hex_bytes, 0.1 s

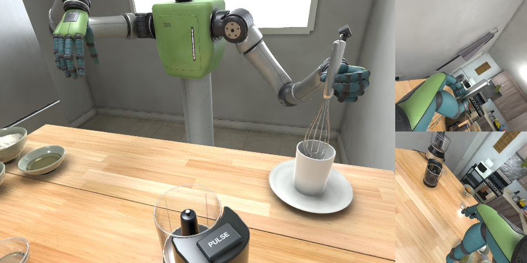R -301 171 661, 0 100 0, -2 0 -100, 96, tips 15 -12 123, 21 106 124, 4 106 125, -13 107 122, -28 104 102. L 266 194 506, -83 -12 -54, -55 4 83, 15, tips 16 -34 123, 23 -64 125, 6 -63 124, -10 -43 56, -22 -41 51. Camera 484, -3 51 86, 100 7 0

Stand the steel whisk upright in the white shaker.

8008008008008008000008008008008008008008008008008008008008008008007488287BE7FF840822FEE800800800800800800800800800800800800800800800
